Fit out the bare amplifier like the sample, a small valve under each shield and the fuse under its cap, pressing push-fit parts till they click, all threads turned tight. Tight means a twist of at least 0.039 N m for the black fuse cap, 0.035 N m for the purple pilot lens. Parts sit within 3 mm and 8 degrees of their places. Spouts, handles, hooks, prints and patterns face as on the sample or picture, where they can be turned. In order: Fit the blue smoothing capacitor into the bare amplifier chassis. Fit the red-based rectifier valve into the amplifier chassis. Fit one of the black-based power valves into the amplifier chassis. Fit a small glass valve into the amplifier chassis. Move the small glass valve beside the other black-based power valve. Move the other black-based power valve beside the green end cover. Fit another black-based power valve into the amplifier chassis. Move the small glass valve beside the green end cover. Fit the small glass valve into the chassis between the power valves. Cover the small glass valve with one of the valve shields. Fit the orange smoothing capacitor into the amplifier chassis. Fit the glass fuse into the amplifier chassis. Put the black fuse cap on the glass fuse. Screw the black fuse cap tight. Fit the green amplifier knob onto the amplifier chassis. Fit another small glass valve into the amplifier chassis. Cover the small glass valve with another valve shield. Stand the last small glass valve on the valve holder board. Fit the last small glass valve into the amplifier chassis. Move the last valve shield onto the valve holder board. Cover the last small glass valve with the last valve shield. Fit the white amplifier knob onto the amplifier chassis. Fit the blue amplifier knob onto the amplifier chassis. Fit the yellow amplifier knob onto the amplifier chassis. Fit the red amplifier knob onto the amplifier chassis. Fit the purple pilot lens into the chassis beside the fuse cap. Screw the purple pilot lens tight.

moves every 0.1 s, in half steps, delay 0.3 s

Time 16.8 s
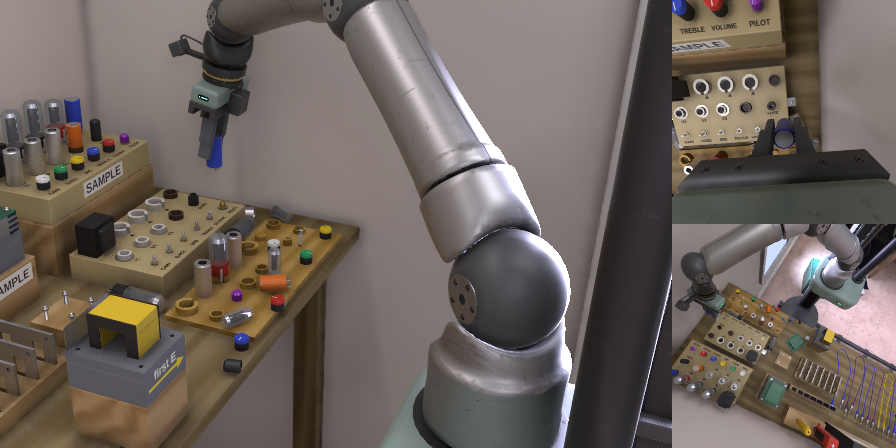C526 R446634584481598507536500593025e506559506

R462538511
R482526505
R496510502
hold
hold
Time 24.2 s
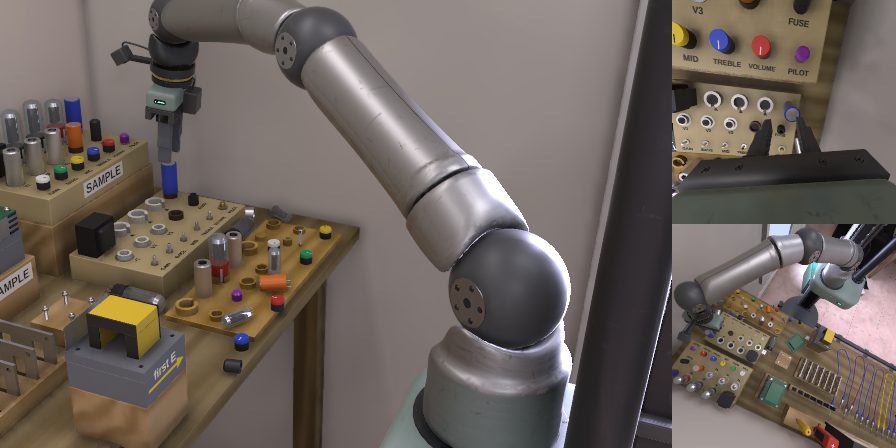C526 R436635580492599508510493599034e496569506

R538500437482424472500
R535500435477426480500
R536500433472428489500
R535500435467430493500
R533500433463432502500
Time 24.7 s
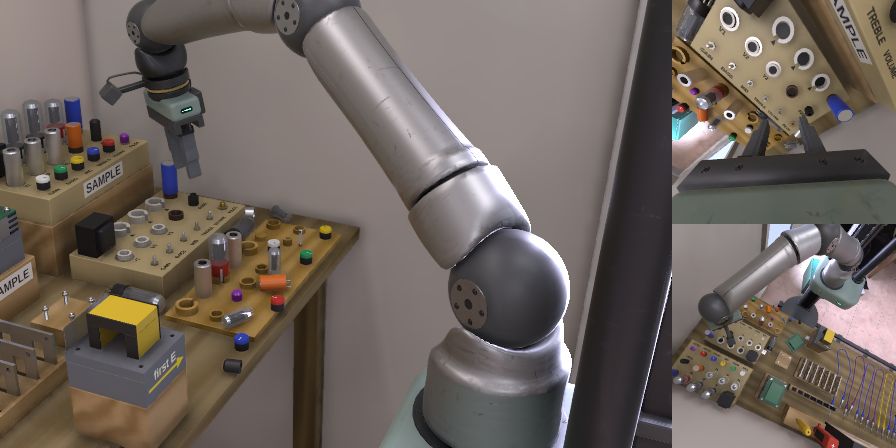C526 R447635561519598502435511576042e497555497

R530500431460434510500
R531498430458436518500
R527502432456438524500
R527514439460446529500
R522528448465456528500
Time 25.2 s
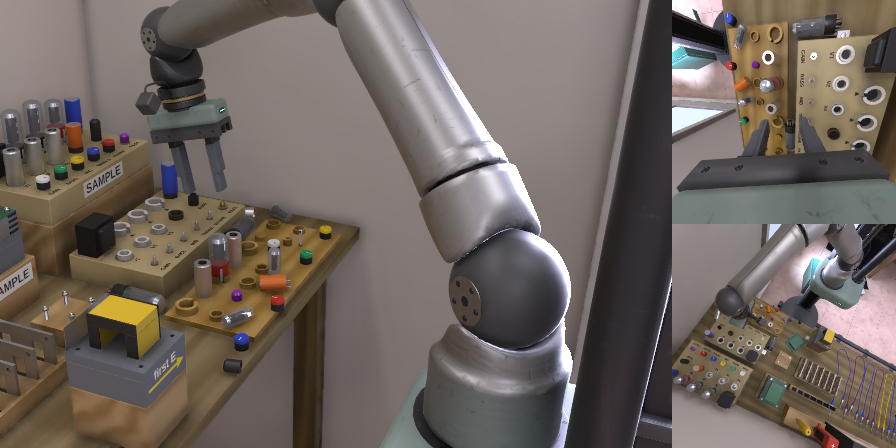C526 R456635542519596481403522514042e509547497

R514534464475470520500
R506530483488484511500
R502516494
hold
hold
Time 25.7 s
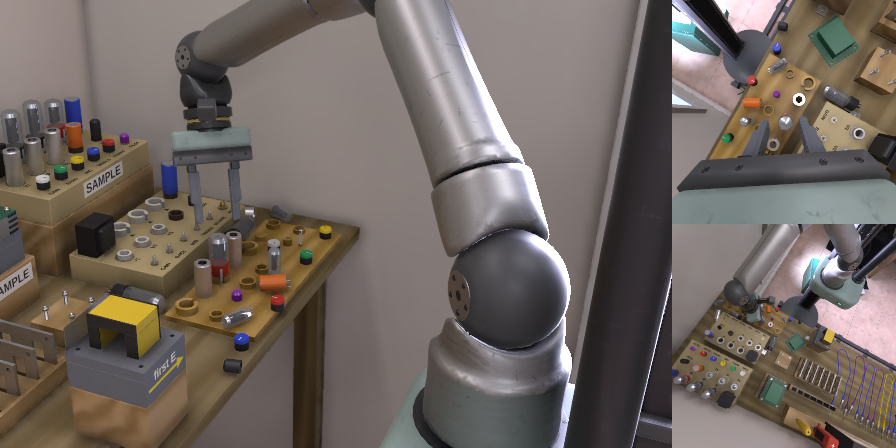C526 R461642530510592461403500475042e519547502

hold
R500490500501506498500
R500480500503516495500
R500482500508532488500
R499490502512550482500
R499496502515564476500
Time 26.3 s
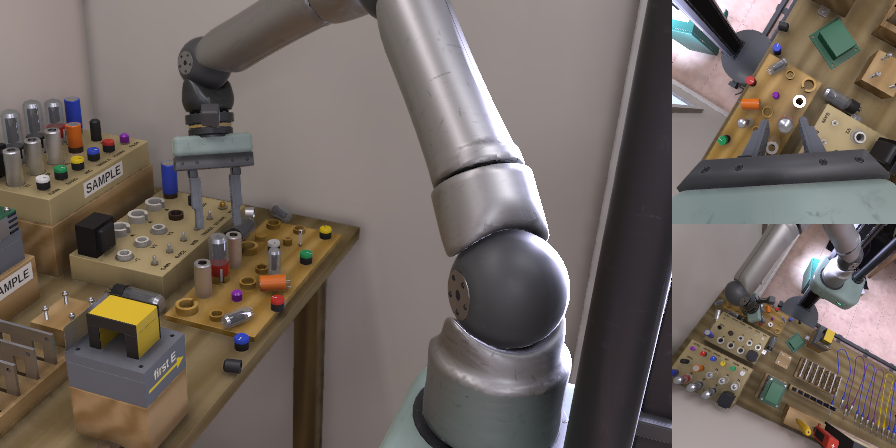C526 R461641530510592461403501477042e519547502

R500500500518570476500
R500502500517572478500
R499500502516574479500
R499500502516574482500
R500500500516574482500
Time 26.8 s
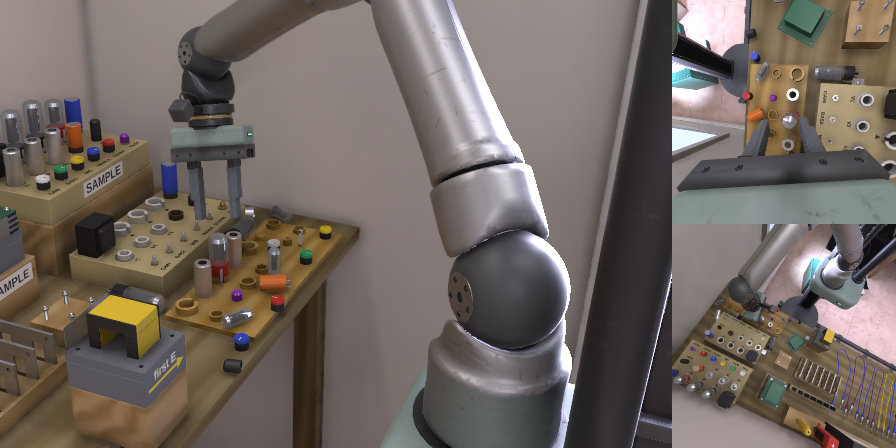C526 R461639530508595469408519533042e515540494

R500500500515576484500
R499502502514576485500
R499500502516576486500
R500500500515576488500
R500500500514576490500
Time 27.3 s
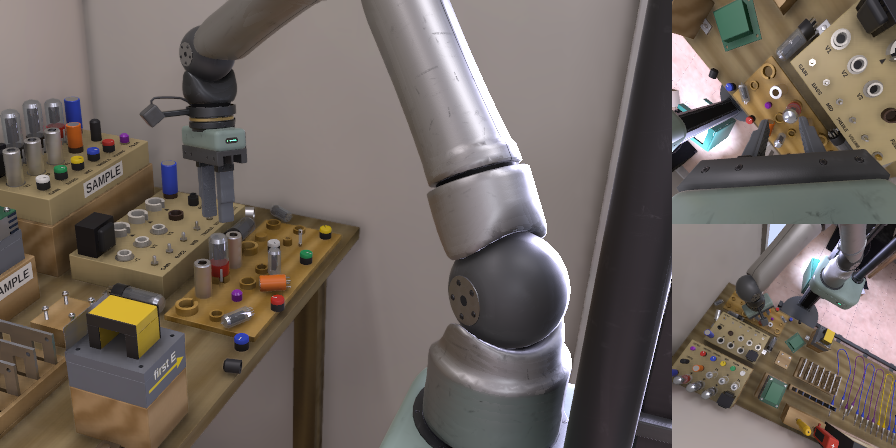C526 R461639530505597478457522587042e512536486

R499502502513576491500
R499500502512576493500
R500500500512578493500
R499500502512578496500
R497502501513576499500
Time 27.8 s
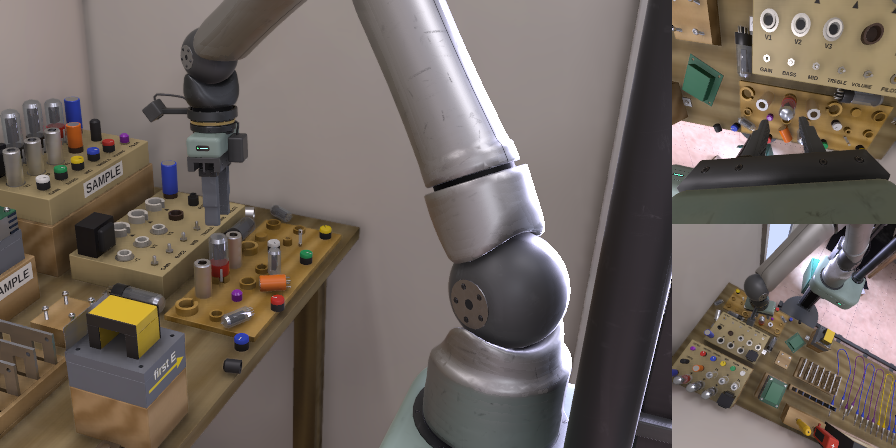C526 R461639531503599488528511595042e508532478

R500504500510572499500
R500508500507562500500
R501516503507542500500
R500522500504522500500
R500516500500510500500
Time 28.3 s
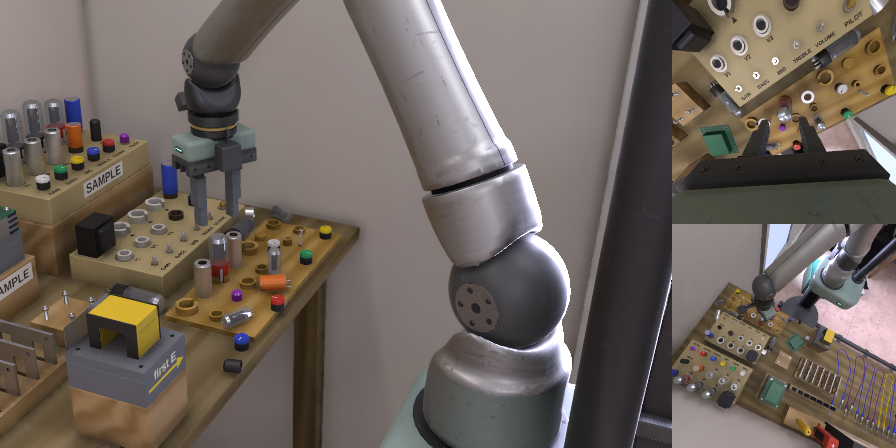C526 R461639531500600497581502559042e506530473

hold
hold
hold
R498510499
R499520497
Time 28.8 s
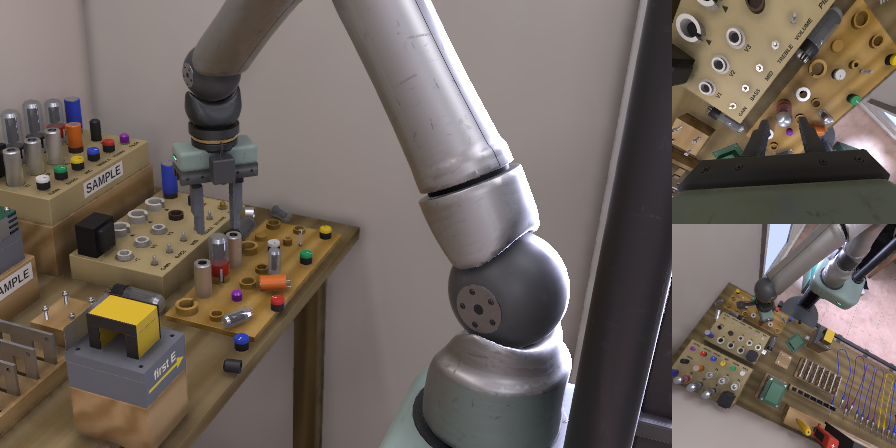C526 R461643531500600500592500540042e503531472

R500528500
R500530500
R500528500
R500524500
R501518498
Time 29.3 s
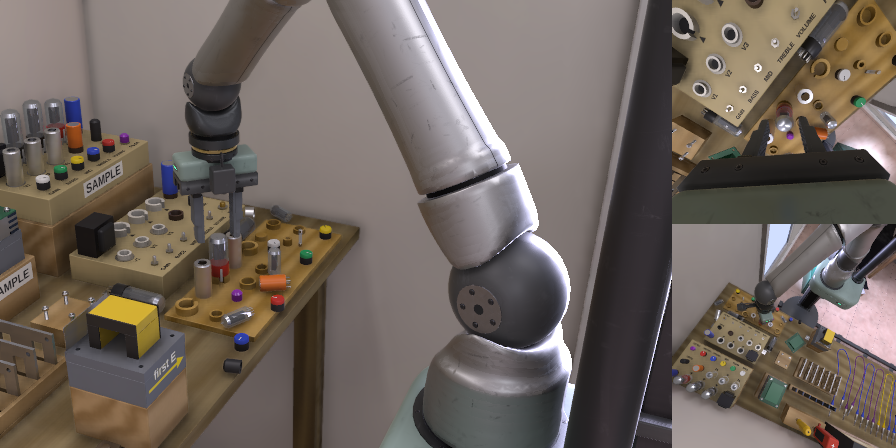C526 R461649531500600499592500540042e502533474

R500512500
R500506500
R500502500502500501460
R500500500500500500460
R500500500500500500464
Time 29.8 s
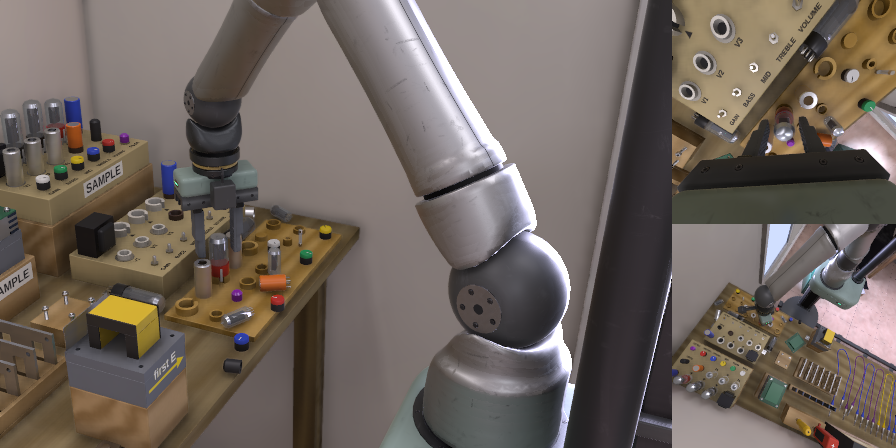C526 R461653531500600499592500540042e500535475

hold
R500498500
R499488502
R496474507500496500500
R483454522500486500500
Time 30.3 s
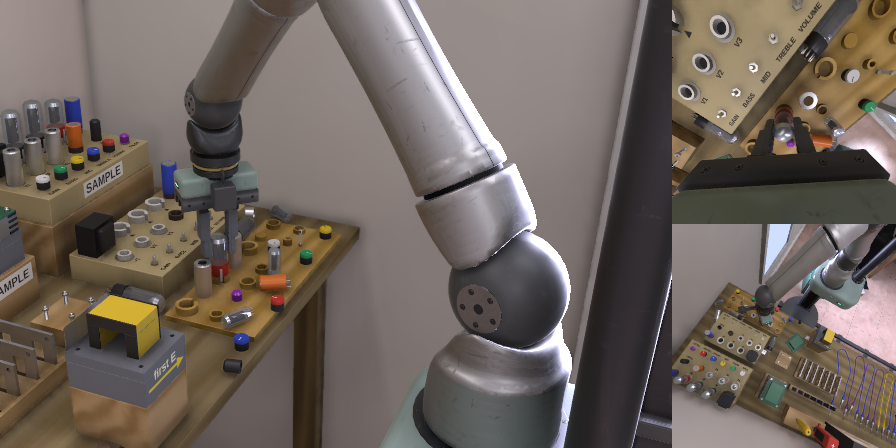C526 R461653531500600500592500540026e500535475

R468436542500476500500
R453424565500464500500
R441422584500454500500
R434436591500448500500
R433456590500448500500
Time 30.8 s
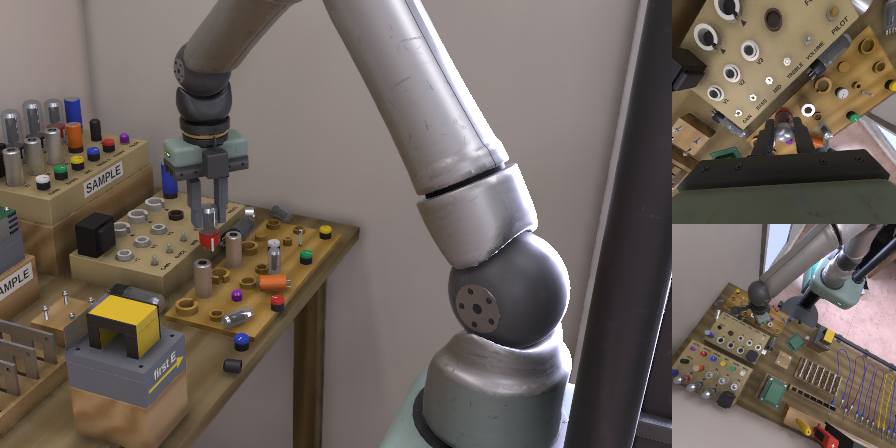C526 R454639540500600500583500556026e501535477

R438482586502450501500
R440504582502452501500
R446526572502460501500
R454544561500466500500
R466548545502474501500
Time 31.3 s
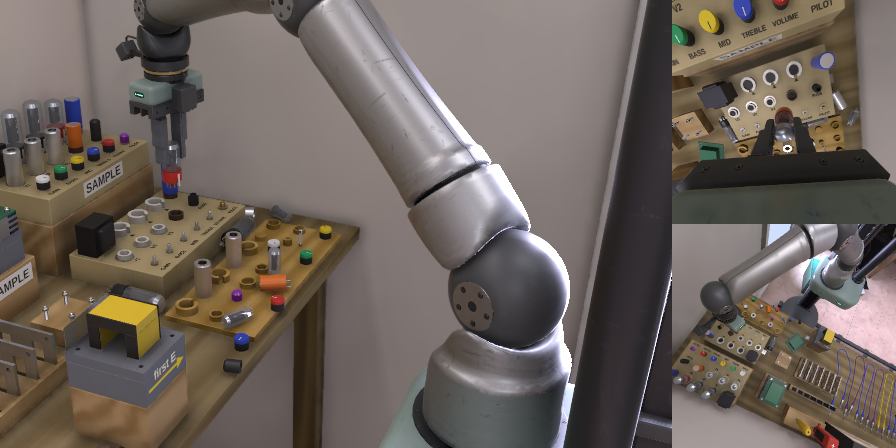C526 R437629564500600500548500588026e493556495

R480540527502484501500
R490522512
R497510505500498500500
R500502500
hold
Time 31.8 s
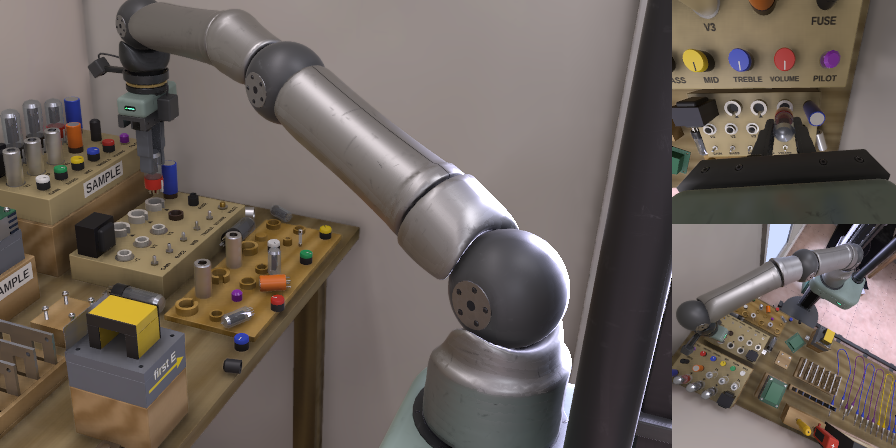C526 R429639574500600500529500596026e487581504

hold
hold
R500506500
R499514502
R499516502
R500514500
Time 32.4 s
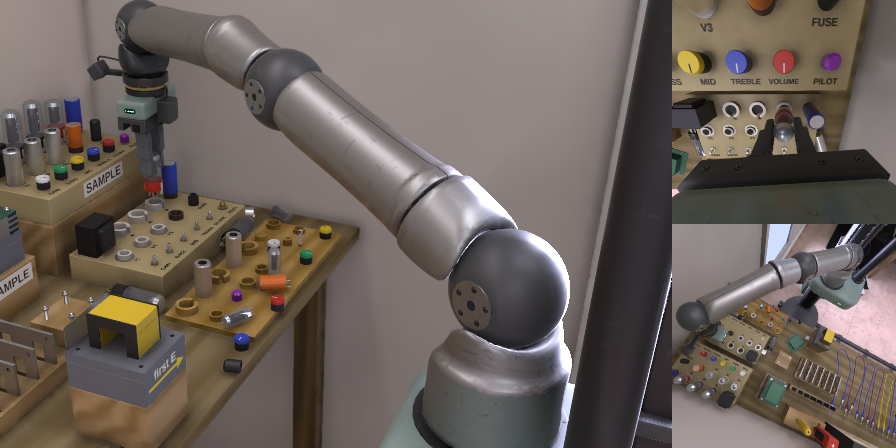C526 R429639574500600500528500596026e487582504

R500512500
R500516500
R500524500
R499534502
R497540501
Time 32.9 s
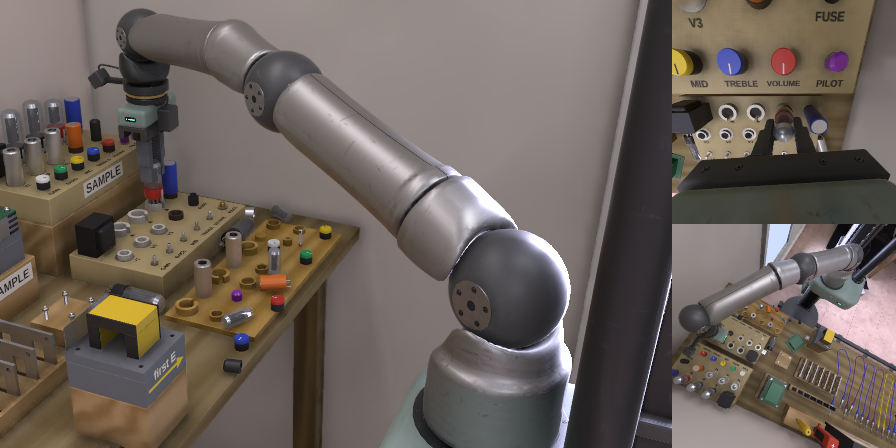C526 R429643574500600500528500596026e486583505

R497552501500500500500
R497554501
hold
hold
R497530501
